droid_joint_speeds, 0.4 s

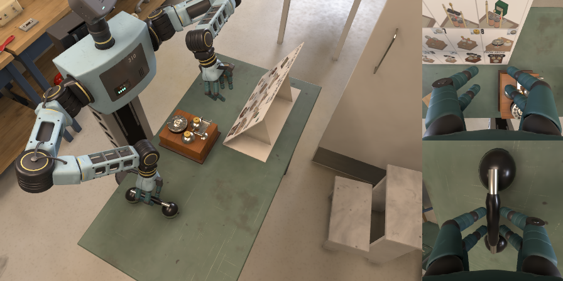R joints 110 50 -126 123 -102 82 146, 406 -254 916, 9 -32 -94, -26 90 -34, 20, tips 19 -17 129, 19 19 130, -19 19 131, -19 -17 130. L joints 114 57 -92 132 -89 92 -6, 413 179 1096, 35 5 -93, 18 -98 1, 46, tips 19 31 131, 19 -31 131, -19 -31 131, -19 31 131. Torso joints 709. Base. Camera 877 -399 1953, -36 38 -85, 78 62 -5

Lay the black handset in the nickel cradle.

[0.31, 0.00, 0.32, 0.09, 0.42, 0.30, -0.29, 0.96, 0.000, 0.000, 0.000, 0.000, 0.000, 0.000, 0.000, 0.000, 0.000, 0.000, 0.000, 0.000, 0.06, 0.50, 0.06, 0.13, -0.05, 0.04, -0.38, 0.59, 0.000, 0.000, 0.000, 0.000, 0.000, 0.000, 0.000, 0.000, 0.000, 0.000, 0.002, 0.001, 0.000, 0.000, 0.000, 0.000]
